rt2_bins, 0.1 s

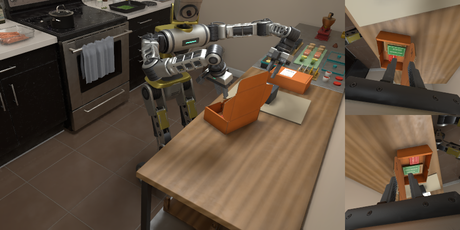R 540 -173 1086, 0 41 -91, -100 -6 -3, 28. L 526 175 1086, -1 -41 -91, 100 -6 2, 28. Base. Camera 1255 -1028 1684, -64 53 -56, 60 80 7

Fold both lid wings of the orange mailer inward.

0 133 129 129 128 130 125 190 135 127 130 127 129 131 190 128 128 128
